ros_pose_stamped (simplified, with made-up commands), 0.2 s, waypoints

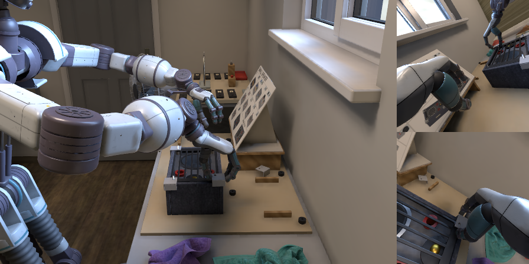R 696 -86 1003, 2 3 -100, 100 1 2, 37, tips 20 27 153, 34 84 155, 9 84 155. L 679 356 1033, 32 -35 -88, -58 67 -47, 58, tips 22 -18 153, 34 -97 155, 9 -97 155. Base. Camera 657 -1185 1588, -2 93 -37, 100 1 -3
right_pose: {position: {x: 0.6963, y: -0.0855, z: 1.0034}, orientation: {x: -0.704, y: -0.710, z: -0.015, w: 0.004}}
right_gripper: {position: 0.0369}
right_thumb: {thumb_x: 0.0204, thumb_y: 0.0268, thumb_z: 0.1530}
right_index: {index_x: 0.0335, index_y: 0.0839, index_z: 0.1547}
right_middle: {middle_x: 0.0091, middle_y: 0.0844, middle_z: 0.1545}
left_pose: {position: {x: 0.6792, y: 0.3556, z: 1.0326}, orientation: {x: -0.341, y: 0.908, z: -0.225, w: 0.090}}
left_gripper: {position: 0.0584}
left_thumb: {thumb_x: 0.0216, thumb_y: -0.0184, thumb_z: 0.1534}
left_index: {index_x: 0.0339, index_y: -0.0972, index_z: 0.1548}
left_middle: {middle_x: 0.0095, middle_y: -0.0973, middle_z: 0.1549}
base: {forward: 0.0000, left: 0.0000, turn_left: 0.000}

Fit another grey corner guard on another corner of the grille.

right_pose: {position: {x: 0.6968, y: -0.0854, z: 0.9997}, orientation: {x: -0.704, y: -0.710, z: -0.017, w: 0.001}}
right_gripper: {position: 0.0227}
right_thumb: {thumb_x: 0.0219, thumb_y: 0.0369, thumb_z: 0.1510}
right_index: {index_x: 0.0330, index_y: 0.0794, index_z: 0.1532}
right_middle: {middle_x: 0.0091, middle_y: 0.0799, middle_z: 0.1531}
left_pose: {position: {x: 0.6801, y: 0.3556, z: 1.0328}, orientation: {x: -0.338, y: 0.910, z: -0.223, w: 0.087}}
left_gripper: {position: 0.0589}
left_thumb: {thumb_x: 0.0213, thumb_y: -0.0180, thumb_z: 0.1534}
left_index: {index_x: 0.0340, index_y: -0.0973, index_z: 0.1548}
base: {forward: 0.0000, left: 0.0001, turn_left: 0.000}
